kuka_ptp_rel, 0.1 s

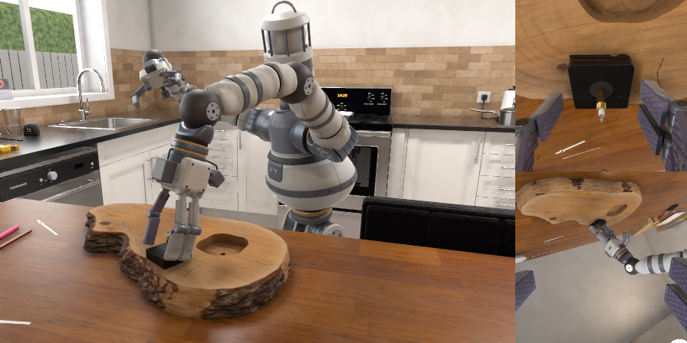R joints 124 42 102 89 -45 -58 -3, 439 -21 279, 18 88 -44, -86 36 37, 120. L joints 145 22 -10 54 -7 -54 -4, 564 461 69, 36 12 -93, -30 95 1, 76. Torso joints 426. Camera 701 1054 344, -45 -86 -25, -88 47 0

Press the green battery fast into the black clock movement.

L: PTP_REL {A1 3.46, A2 -0.55, A3 -0.87, A4 3.05, A5 -0.41, A6 0.45, A7 0.31}
L: GRIP(115.6)
